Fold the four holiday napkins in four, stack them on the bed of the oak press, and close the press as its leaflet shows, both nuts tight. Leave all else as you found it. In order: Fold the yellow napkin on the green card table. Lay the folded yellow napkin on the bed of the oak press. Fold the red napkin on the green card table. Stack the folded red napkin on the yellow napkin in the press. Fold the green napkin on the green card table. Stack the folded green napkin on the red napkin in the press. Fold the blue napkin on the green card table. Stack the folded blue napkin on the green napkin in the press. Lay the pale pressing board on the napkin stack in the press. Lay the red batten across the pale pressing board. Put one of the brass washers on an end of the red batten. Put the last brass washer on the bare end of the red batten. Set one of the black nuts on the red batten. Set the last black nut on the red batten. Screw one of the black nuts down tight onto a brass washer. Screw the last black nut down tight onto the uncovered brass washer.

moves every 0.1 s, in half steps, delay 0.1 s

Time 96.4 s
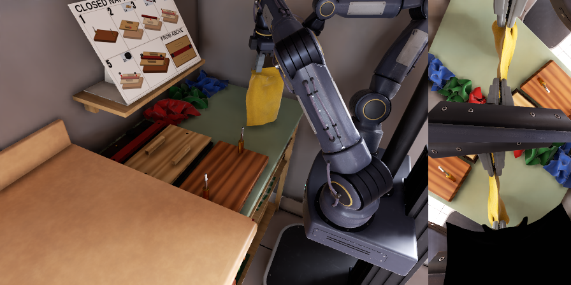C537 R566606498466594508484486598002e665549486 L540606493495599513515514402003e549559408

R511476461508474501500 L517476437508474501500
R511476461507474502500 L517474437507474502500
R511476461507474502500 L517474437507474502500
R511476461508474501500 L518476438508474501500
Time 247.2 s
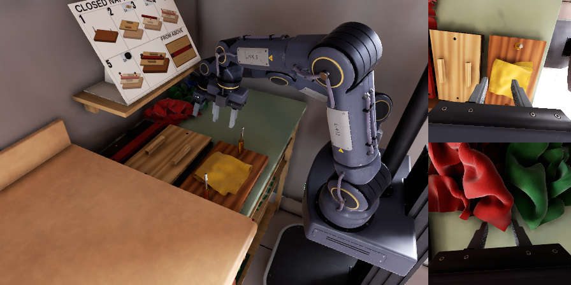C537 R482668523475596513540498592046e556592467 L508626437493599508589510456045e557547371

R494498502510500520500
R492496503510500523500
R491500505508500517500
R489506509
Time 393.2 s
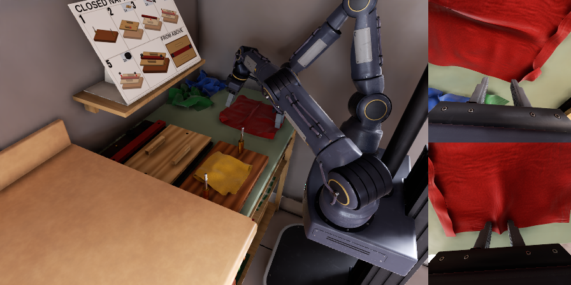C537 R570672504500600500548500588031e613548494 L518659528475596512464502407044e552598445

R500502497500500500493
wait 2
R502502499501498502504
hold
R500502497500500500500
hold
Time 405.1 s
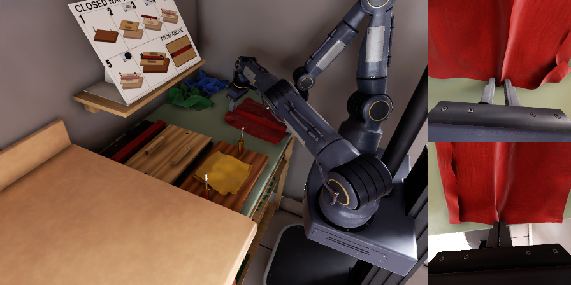C537 R578669490495600501551501586002e623545489 L522671534482597515442502418018e554609449

hold
L500500497500500500500
hold
L500500497500500500496
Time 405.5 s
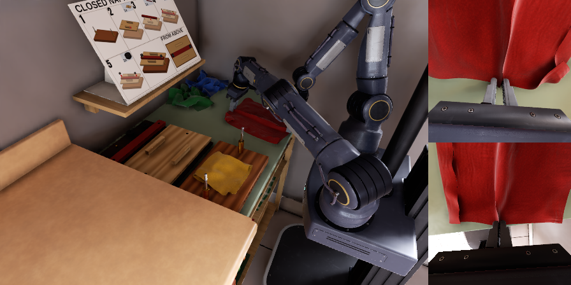C537 R578669490495600501551501586002e623545489 L522671534482597516442502418012e553609449

hold
hold
hold
L500500497500500500495
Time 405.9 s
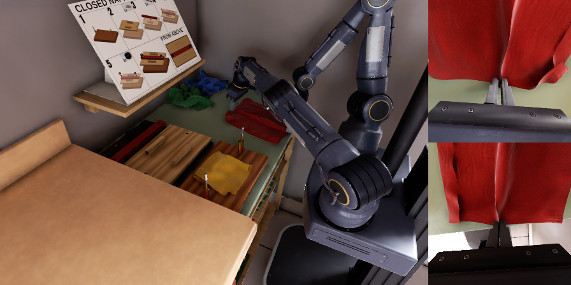C537 R578669490495600501551501586002e623545489 L522671534482597515442502418006e554609449

hold
hold
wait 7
R505488496502504499500 L503486488
R509480495500508497500 L504474479497500500500
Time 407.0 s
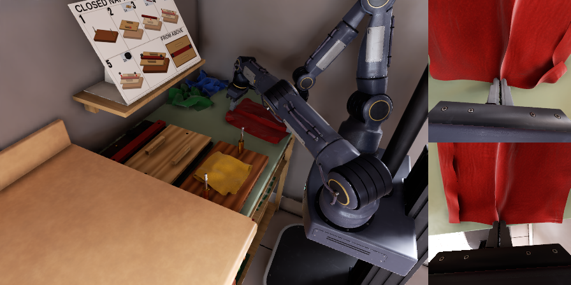C537 R578669490495600501551501586002e623545489 L522671534482597515442502418002e554609449

R512474496499510498500 L503464475494500499500
R510474497499508498500 L504466476494498499500
R512462503500500497500 L500456474496492498500
R513452507500488497500 L496448472498486497500
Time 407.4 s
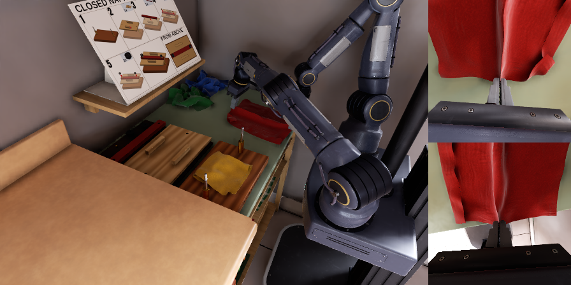C537 R580665489497600501556501583002e629544489 L522665530482598512443500418002e552602446

R514446512499482498500 L494444469499482496500
R514446512499482498500 L494444469499480496500
R514446512500482497500 L492446471498482497500
R514446512500482497500 L494446472498482497500
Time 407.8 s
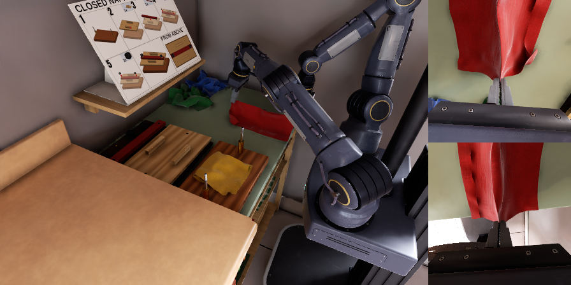C537 R582654492498600500547501588002e643545490 L521654524484598509453501412002e550594443

R513448510500482497500 L496446472498482497500
R513448513499480498500 L495446471498480497500
R507454525499476498500 L493454468499476496500
R501460537502470499500 L491460466499470496500
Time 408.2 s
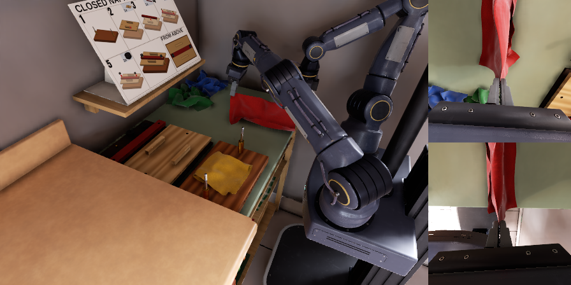C537 R585643495499600500534501594002e655547491 L520643519485599505465500406002e550589440

R497464542503468500500 L489464466499468496500
R499464544503468500500 L491462466500468497500
R499464544503468500500 L491462466502468496500
R499464544503466500500 L491462466502466496500
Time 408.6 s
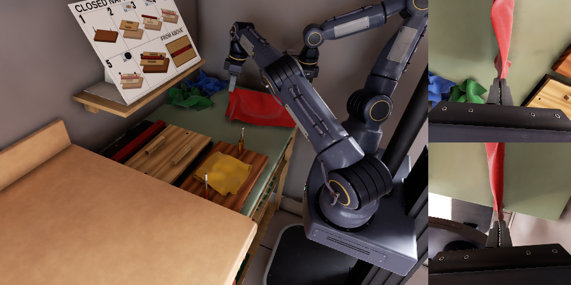C537 R585635504499600500513500599002e657548491 L518635512487599502487501401002e549584436

R499464544502468499500 L491464466499466496500
R494466545503468500500 L493466468500468497500e489488483
R479478552504466502500 L491478472503466498500
R464492558506464501500 L490492477504464499500
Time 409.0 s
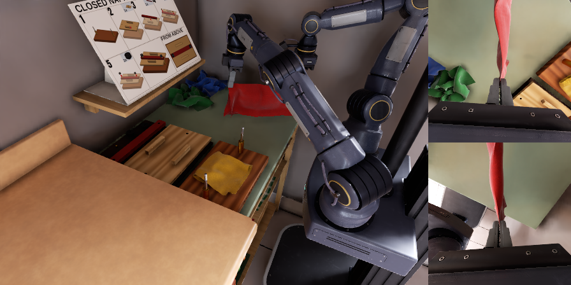C537 R584628514499600501488499599002e657548491 L516628506489599500512501401002e547580432

R457500561506462501500 L491500482504464499500
R454500561507462502500 L493498481506464501500
R455498560507464502500 L491496479506464501500
R454498561507462502500 L491498479506462501500
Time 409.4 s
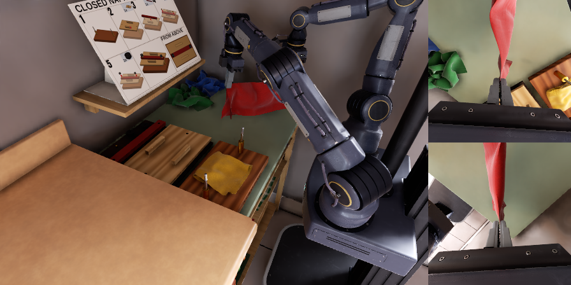C537 R576627527498600504463496593002e644545491 L514627502490599501537505407002e545576427

R457498561507462502500e426498502 L491500482504462499500
R455498560507464502500 L492498483504464499500
R448498550506466501500 L493498488507468499500
R443498541504470499500 L491498495507472499500
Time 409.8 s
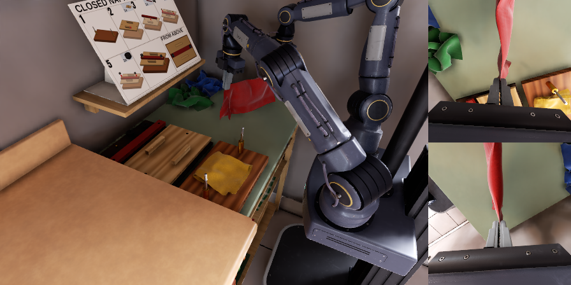C537 R566627541495600507439492579002e628545491 L512627498489599502561508421002e544573423

R439498539506472501500 L489498496504472499500
R441498538504474502500 L490500497503474498500
R441498538504474502500 L492498499504474499500
R441498538506472501500 L492498499504474499500
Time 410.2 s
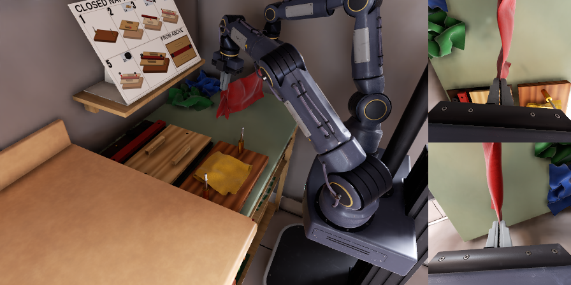C537 R553627550494599508424490564002e614548495 L509627498490599503576510436002e544573423

R439498539506472501500 L490498497504472499500
R444498536504476499500 L490498497504474499500
R465498520503484500500 L495498496504484499500
L500498497
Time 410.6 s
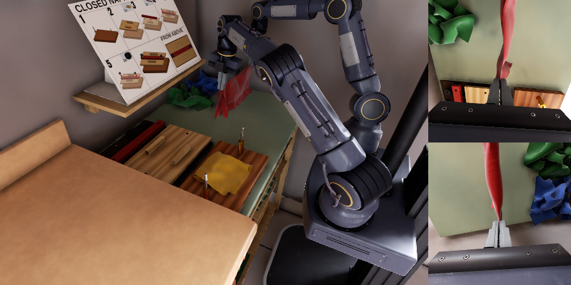C537 R540627558493599510413489548002e602555500 L507627498490599504587511452002e543573423

R502496499
hold
hold
hold
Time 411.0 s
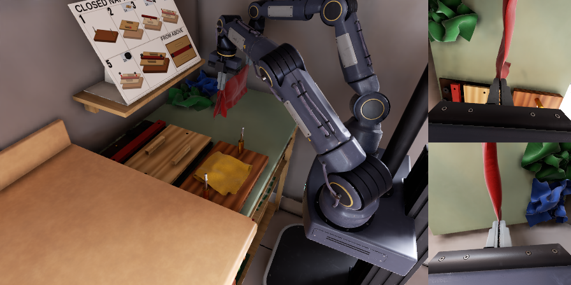C537 R539627560492599510412488545002e601556501 L507627498490599505588511454002e543573423

R502498496
hold
hold
hold
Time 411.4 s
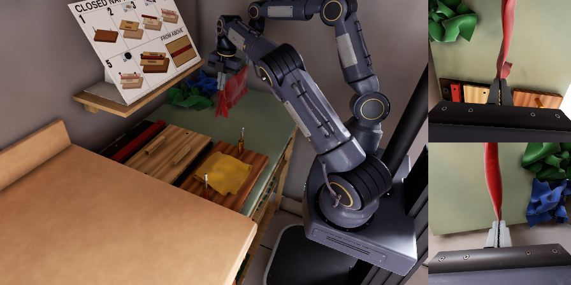C537 R539627559492599510412488546002e601556501 L507627498490599505588511454002e543573423

hold
hold
hold
hold
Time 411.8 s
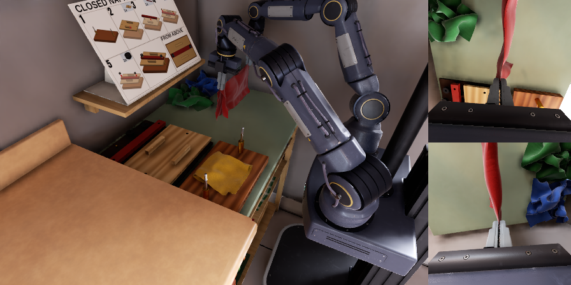C537 R539627559492599510412488546002e601556501 L507627498490599505588511454002e543573423

hold
hold
hold
hold
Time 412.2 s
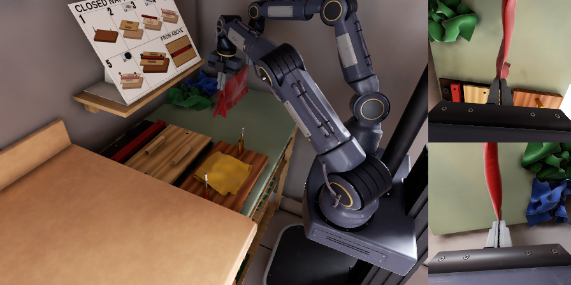C537 R539627559492599510412488546002e601556501 L507627498490599505588511454002e543573423

hold
hold
R488508484 L489510483
R477520470501500502500 L477520470501500502500
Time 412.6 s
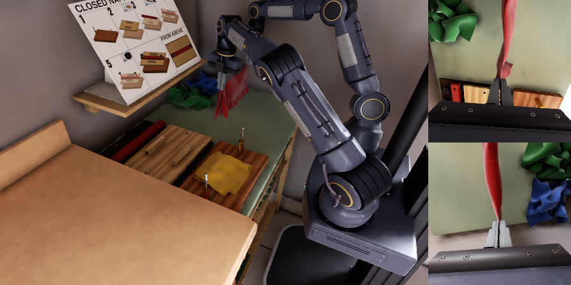C537 R539627559492599510412488546002e601556501 L507627498490599505588511454002e543573423

R471526462 L469526460
R471526462501500502500 L471526462501500502500
R472524464 L472526464
R476524466501500502500 L477524467501498502500
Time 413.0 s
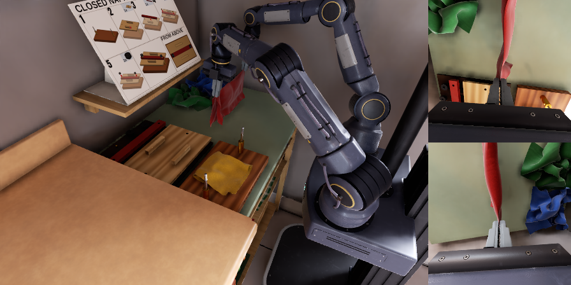C537 R533632553491599511412487546002e599556499 L501632492489599506588512454002e540571416

R506520475501500504500 L504520476502498503500
R537516486 L537516486501500504500
R555510496501500504500e537480492 L556510494
R556512497502500503500 L556510497501500502500
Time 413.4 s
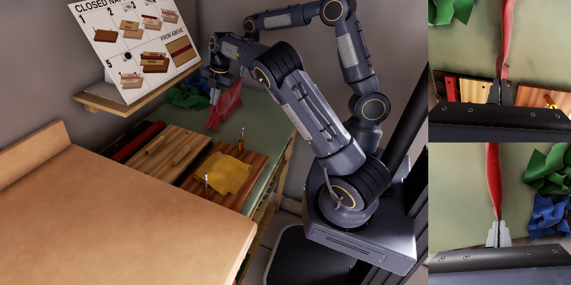C537 R534637548489599511412485546002e601554497 L502637487487599507588515454002e540567411

R555514496 L555514496502500503500
R555512496501500502500 L554512494
R556512494501500502500 L556512494501500502500
R555510496502500503500 L555512496501500502500
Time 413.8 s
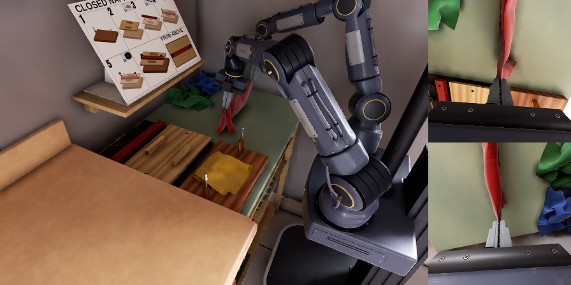C537 R545640548487598512413483546002e609550496 L513640486485599507587517454002e544563409

R555512496 L555512496502500503500
R552512495502500503500 L551512494502500503500
R544518491502500503500 L545520490502500503500
R537524489501500504500 L537526489502500503500
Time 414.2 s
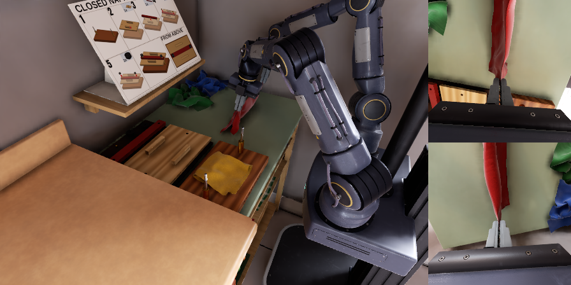C537 R557643547485598514413480545002e619548495 L525643486483598509587519454002e548559408

R533530487502500506500 L533528487504500505500
R533528487504500505500 L532528486502500506500
R533528487504500505500 L535530486502500506500
R531528488504500505500 L533528487
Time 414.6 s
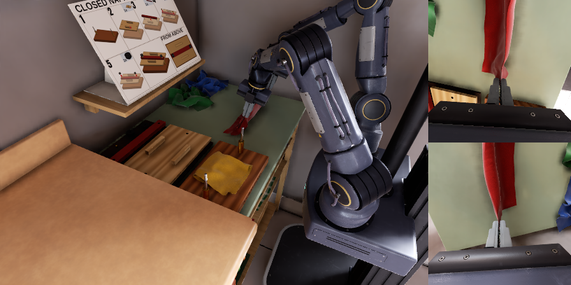C537 R564649545482597515414477545002e624547495 L532649484480597510586523455002e552557408

R531528488504500505500 L531528488502500503500
R533528487 L531530488504500505500
R533528487501500504500 L533528487504498505500
R532528486502500506500 L533528487502500506500
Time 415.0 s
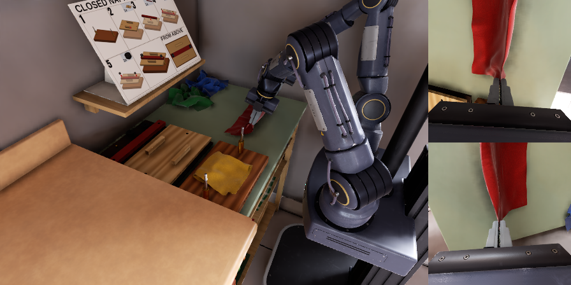C537 R571656543479596517415473545002e628546495 L539656482477596512585526455002e555556409

R526524488 L526524488502500506500
R521522488502498503500 L521522488
R519522488502500503500 L519520488502500503500
R520520490502500503500 L519522488
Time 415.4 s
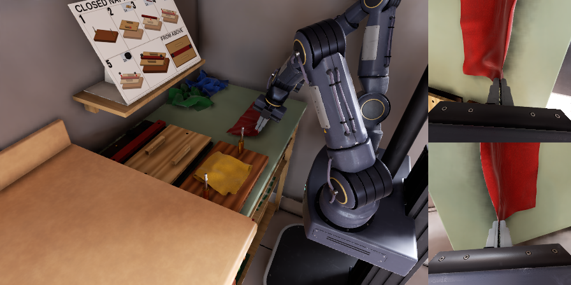C537 R576662541475595518415470544002e629547496 L545661479473595513585530456002e559555411

R520520490502500503500 L520520490502500503500
R519520488 L519522488
R519520488501500504500 L519520488502500503500
R517518489 L517520489502500503500
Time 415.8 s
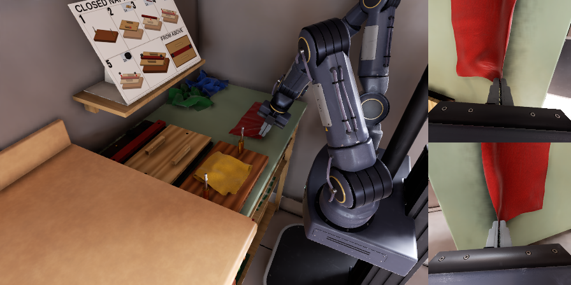C537 R580666539473594520416467544002e630547497 L548666477471595514584532456002e562555413

R514512492 L512512493
L505502496
hold
hold
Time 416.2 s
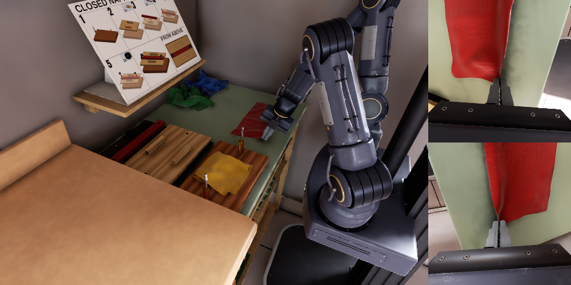C537 R583669538472594520417466543002e630548499 L551669476470594515584534457002e565555415

hold
R502498499503496500511 L502500499500498500511
R503498498503494500516 L503500498500496500516
hold
L502498496
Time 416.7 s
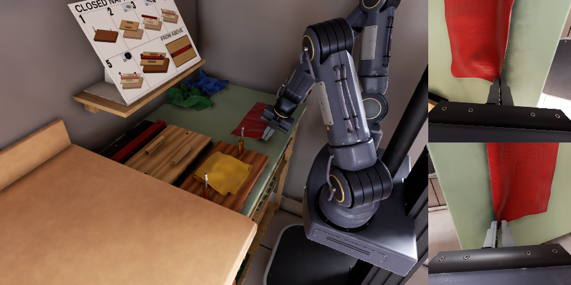C537 R583669538471594520415466541014e630548499 L551669476470594515584533458002e565555415

R500498497
hold
hold
R500498497500500500504 L502498499501500502504
R503498498
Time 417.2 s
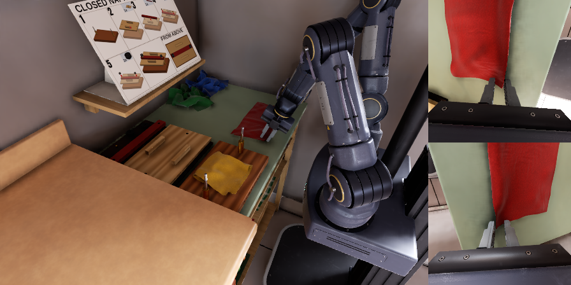C537 R583669538471594520415465541018e631548499 L551669476470594515584533458018e565555415

L502498496
hold
hold
R500498497
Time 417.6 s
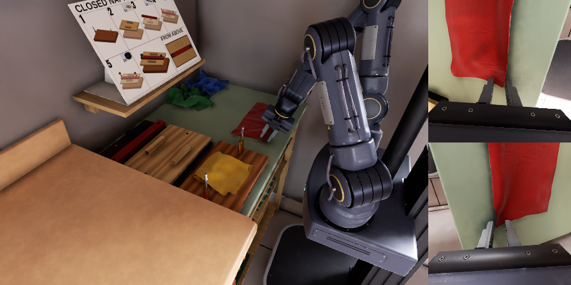C537 R583669538471594520415466541022e631548499 L551669476469594515584534458022e566555415

L502500499
R502498496 L503500498
R505498496 L505498496
R509498493 L509498493
R514498492 L515498491
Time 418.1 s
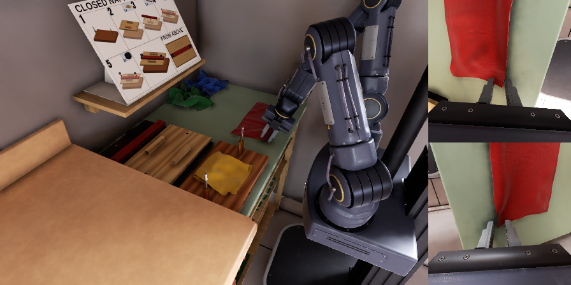C537 R584669537471594520415466541022e631548498 L552669476469594515584534458022e566555415

R517498489 L517498489
R517498489 L515498491
R515498491 L515500491
R514494492 L514496492499500498500
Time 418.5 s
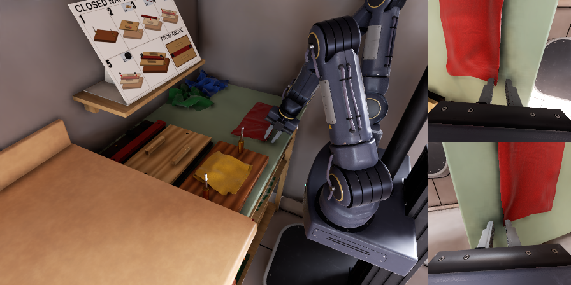C537 R587669536471594520416465541022e634547497 L555669474469594515584534458022e568554415

R508476494496504495500 L506476495496504495500
R499454498493510491500 L497454500494510492500
R493442501491514489500 L493442501491514489500
R494444502493514491500 L493444501491512489500
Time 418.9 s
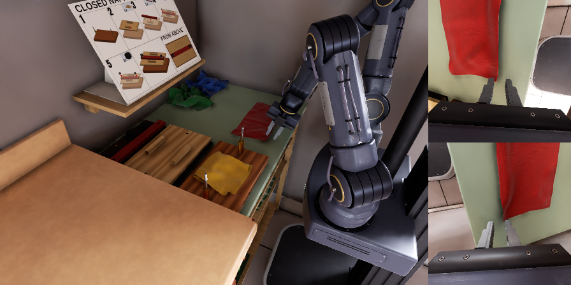C537 R588663535476595518416471546022e638546494 L556663474474596513583529453022e566553411

R497466502 L497466500495508494500
R500486500499502498500
hold
R500498497
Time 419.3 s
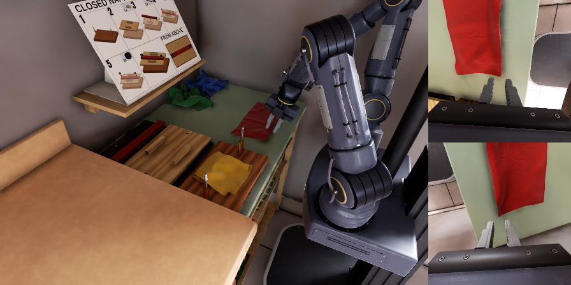C537 R587657536480597516418475551022e643545492 L555657474478597511582524448022e561552406

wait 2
R497498490496514501503 L491496515496512498503
R493498481491526502506 L480494533494526495506
R488496479490532503500 L475494542492534493500
R488496479491532502509 L476494541492534493503
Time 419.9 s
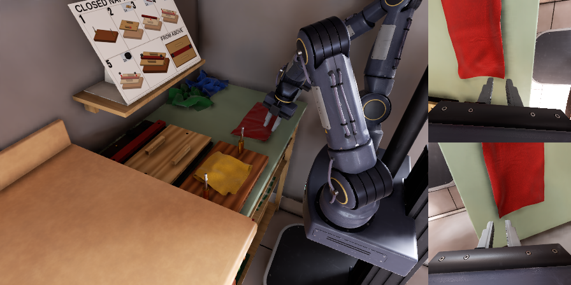C537 R586657534481597515423476559022e642545492 L553656478481598510577522440028e558554408

R490496477491532502500 L478492540491532495500
R490496477490532503503 L478492540492532496503
R490496477490530503500 L477494538494532495500
R489496476491532502503 L477494538494534495503
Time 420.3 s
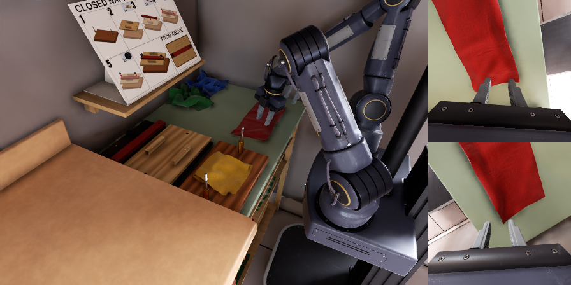C537 R584657530483598512439480577034e642545492 L548655487487599508562514422034e551560413

R489496476491532502500 L477494538494534495500
R490496477490530503503 L478492540494532495503
R491496479490532503500 L476492541492532493500
R488496479491532502500 L478494540494534495500
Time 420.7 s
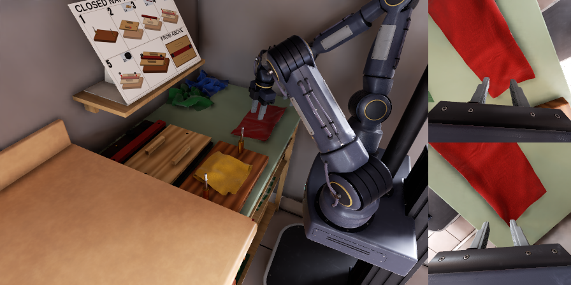C537 R582656526484598509459485590040e641545492 L543654495493600505541507409040e546568419

R483500475492532503500e482496493 L484500535495534496500
R481504472494532502503 L494506528498532497503
R478506469494534502500 L497510525499532496500
R480506470494534502500 L497512525499532496500
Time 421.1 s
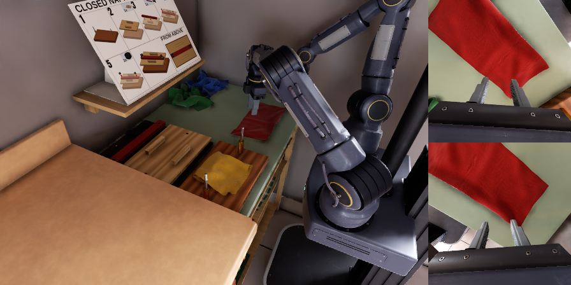C537 R578657521484598508482489598043e638545491 L540654503497600501518502402043e544576426

R480506470494534502500 L498510527499532496500
R478506472495534504504 L499510528499532496504
R478506472495534504500 L498510527499532496500
R478506472494534502500 L497512525499532496500
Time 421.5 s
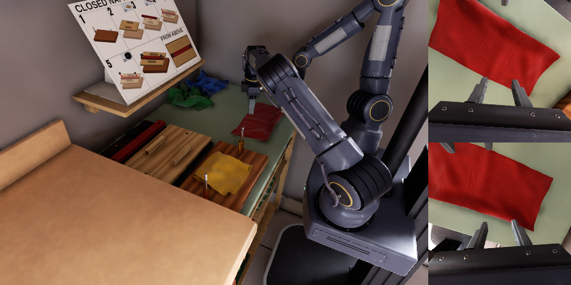C537 R573658515484598508507493600047e633544489 L539657509501600501495501400047e543584432

R477506470494534502500 L498510527499534496500
R478506472494534502503 L498510527499532496503
R480506470494534502500 L499510528499532496500
R479504473494532502500 L498510524500530497500
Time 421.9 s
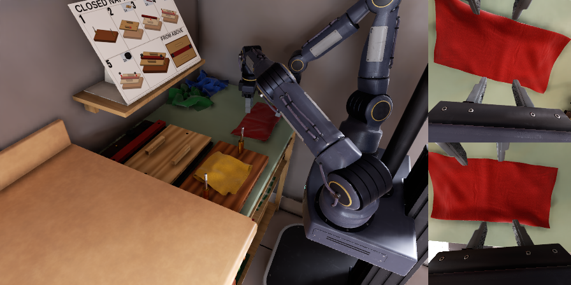C537 R569660510485599507531498595050e627544487 L538659515505600498471500404050e546593439

R487502483497520502500 L500506513500520500500
L500500503500508500500
R502498496
R502498496500500500500
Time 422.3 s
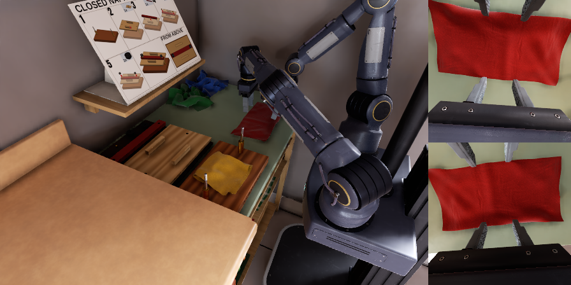C537 R566661506485599507546501589050e623544485 L538661519506600497457500410050e549599444

hold
hold
R498512501 L502514496501500502500
R497528502500498500500 L505532496502502503500
R497536502502498499500 L505540494
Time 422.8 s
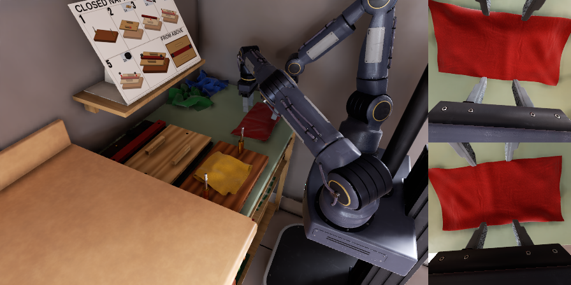C537 R566662506485599507546501589050e622544485 L538662519506600497457500410050e548599443

R497532502503498500500 L505536494502502503500
R498522501501498502500 L504524495
R502514499 L503514498
R502510499 L502510499
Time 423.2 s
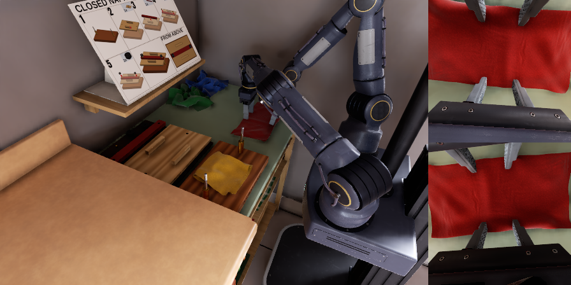C537 R565669507485599508544500590050e614546486 L539669518504600499456500410050e546599442

R500508497 L500510497
R500508497 L500510497
R500508497 L500508497
L500508497
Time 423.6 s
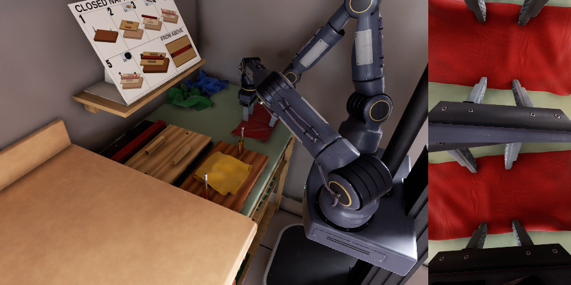C537 R565671507484598508544500590050e612546486 L539671518504600499456500410050e546600442

hold
hold
R502504499500500500494 L500508497499500498494
hold
L502508499500500500494
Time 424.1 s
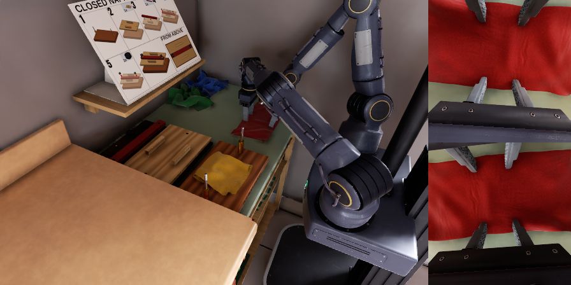C537 R565671507484598508544500590050e611546487 L539672518503600498456500410050e546600443

hold
hold
L502508496
R502504496500500500494 L502508496500500500494
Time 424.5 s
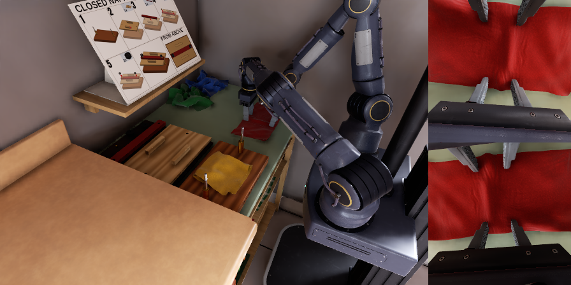C537 R565671507484598508544500590044e611546487 L539672518503600499456500410044e547600443

hold
hold
hold
R502504499499500498494 L503508498499500498494
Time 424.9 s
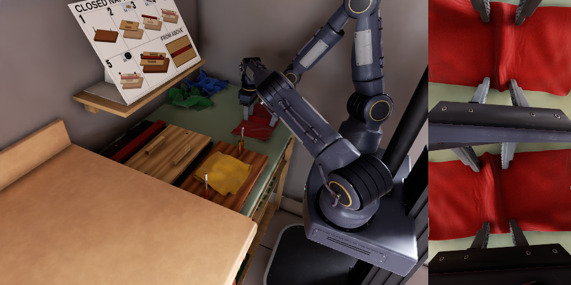C537 R565671507484598508544500590038e611546486 L539672518503600499456500410039e546600442

hold
R500502497500500500500
hold
R502504499500500500494 L503508498499500498494
